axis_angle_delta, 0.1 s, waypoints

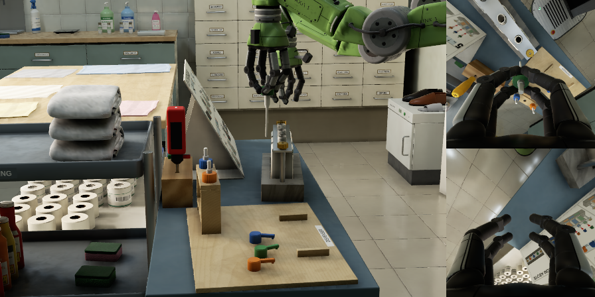R 433 -437 169, 0 0 -100, 63 78 0, 30, tips 19 -23 146, 18 23 147, -18 23 147, -18 -23 147. L 476 -16 269, 0 1 -100, -75 67 0, 0, tips 19 7 145, 18 -6 145, -18 -8 145, -18 8 145. Base. Camera 433 1471 519, 9 -96 -26, -100 -9 -1

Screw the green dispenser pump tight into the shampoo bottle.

right position: 0.0 0.0 0.0; rotation: -0.11 -0.99 -0.02 0.1; gripper: 2.9; thumb: 0.0 0.0 0.0; index: 0.0 0.0 0.0; middle: 0.0 0.0 0.0; ring: 0.0 0.0 0.0
left position: -3.3 -4.9 0.3; rotation: -0.01 0.01 1.00 36.5; thumb: -0.1 -1.0 -0.5; index: 0.0 1.8 -0.9; middle: 0.0 1.5 -0.8; ring: 0.0 -1.8 -0.9
base: 0.0 0.0 0.0
